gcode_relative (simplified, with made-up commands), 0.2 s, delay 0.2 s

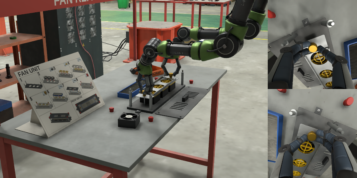R 581 -172 89, 0 -1 -100, -90 -43 0, 23, tips 0 -22 146, 12 19 147, -12 18 147. L 581 172 89, -1 1 -100, 88 -47 -1, 20, tips 0 22 145, 12 -14 145, -12 -16 146. Base. Camera -131 1616 647, 45 -83 -32, -88 -47 -1

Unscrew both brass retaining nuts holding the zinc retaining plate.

T1 G91 G1 X0.0 Y0.2 Z-0.9 A0.1 B0.0 C22.4 S0.6
T1 M100 (thumb) 0.0 17.8 -7.4
T1 M100 (index) 0.0 -13.6 -4.1
T1 M100 (middle) 0.0 -13.4 -5.1
T2 G91 G1 X0.6 Y0.1 Z-1.1 A0.1 B0.1 C-22.3 S35.0
T2 M100 (thumb) 0.0 1.7 1.0
T2 M100 (index) 0.0 -3.4 1.0
T2 M100 (middle) 0.0 -1.2 1.1
